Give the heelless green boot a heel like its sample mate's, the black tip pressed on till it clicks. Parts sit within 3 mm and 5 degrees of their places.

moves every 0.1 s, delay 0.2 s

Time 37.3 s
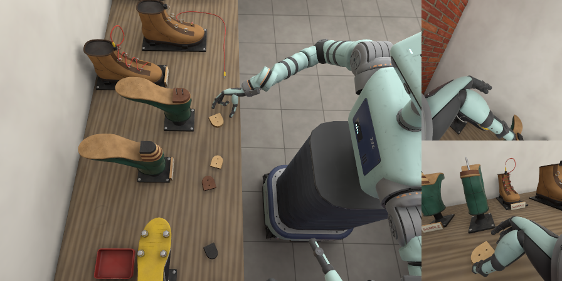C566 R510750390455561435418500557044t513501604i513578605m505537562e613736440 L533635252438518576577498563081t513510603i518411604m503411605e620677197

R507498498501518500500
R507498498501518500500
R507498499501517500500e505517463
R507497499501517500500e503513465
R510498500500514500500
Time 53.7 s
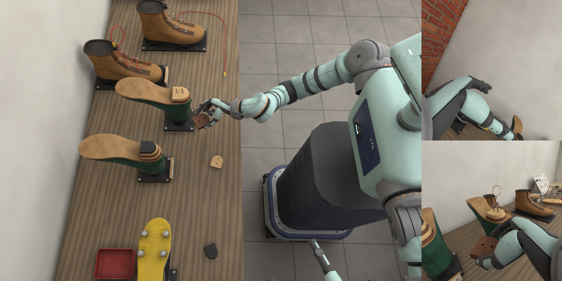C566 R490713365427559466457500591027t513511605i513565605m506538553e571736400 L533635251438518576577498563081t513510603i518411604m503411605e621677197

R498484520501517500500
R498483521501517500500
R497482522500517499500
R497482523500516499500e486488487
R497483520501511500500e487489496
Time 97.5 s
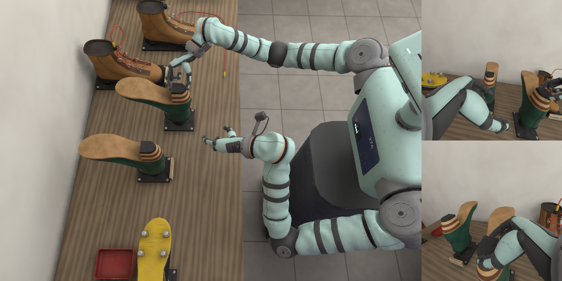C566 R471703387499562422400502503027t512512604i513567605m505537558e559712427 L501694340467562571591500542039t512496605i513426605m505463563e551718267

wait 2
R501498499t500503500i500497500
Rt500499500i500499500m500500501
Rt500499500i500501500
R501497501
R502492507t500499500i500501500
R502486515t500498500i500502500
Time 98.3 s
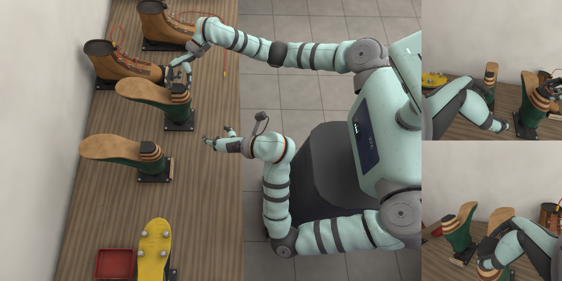C566 R471703387499562422400502503028t512511604i512568605m505537556e559712427 L501694340467562571591500542039t512496605i513426605m505463563e551718267

R505481522t500492500i500507500m500500502e498489507
R510478525t500490500i500509500m500500504
R520480521t501492500m500500504
R530485514m500500504
R531490508
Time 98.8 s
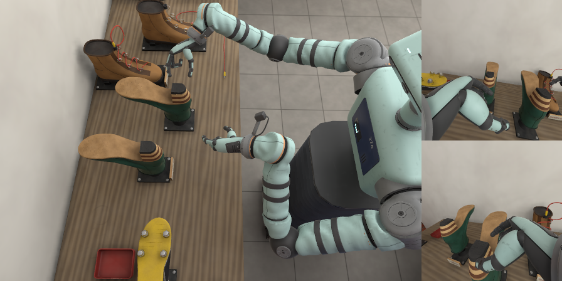C566 R473696396499562422400502503037t512506604i512574605m505537558e560708432 L501694340467562571591500542039t512496605i513426605m505463563e551718266

R527494504
R516496501
R506498499
hold
hold
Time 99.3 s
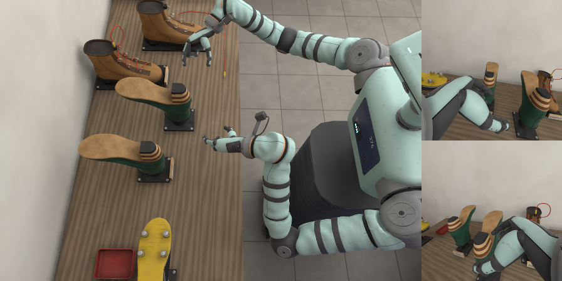C566 R486691401498562422400501503043t513501604i512577605m505537562e569710441 L501694340467562571591500542039t512496605i513426605m505463563e551718266

hold
hold
hold
hold
hold
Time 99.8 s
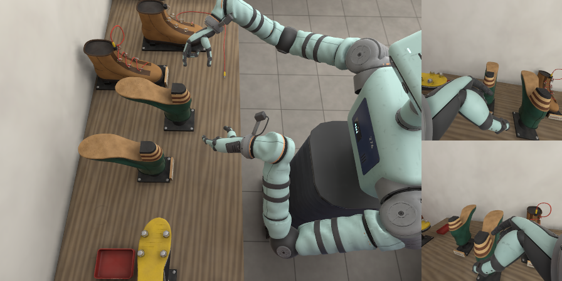C566 R487691401499562422400502503043t513501604i512577605m505537562e569710441 L501694340467562571591500542039t512496605i513426605m505463563e551718266

hold
hold
hold
hold
hold
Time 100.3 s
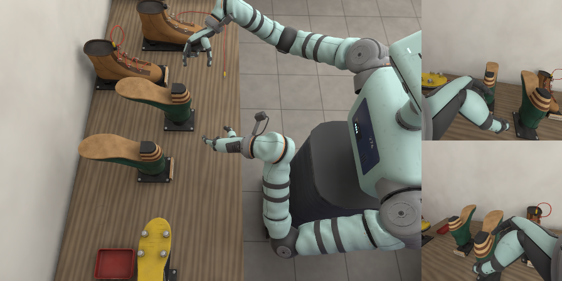C566 R487691401499562422400502503043t513501604i512577605m505537562e569710441 L501694340467562571591500542039t512496605i513426605m505463563e551718266

done
